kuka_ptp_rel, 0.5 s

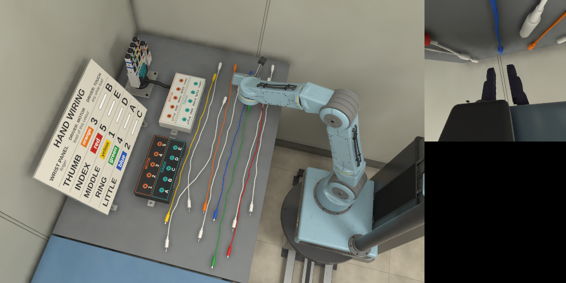R joints 23 18 3 105 -80 64 -91, 491 -308 54, 2 -77 -64, 100 1 1, 19. Torso joints 237. Base. Camera 468 594 1296, 9 -43 -90, -97 -23 1

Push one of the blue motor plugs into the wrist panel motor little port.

PTP_REL {A1 2.28, A2 4.71, A3 -1.63, A4 -2.12, A5 -0.89, A6 -3.85, A7 3.39}
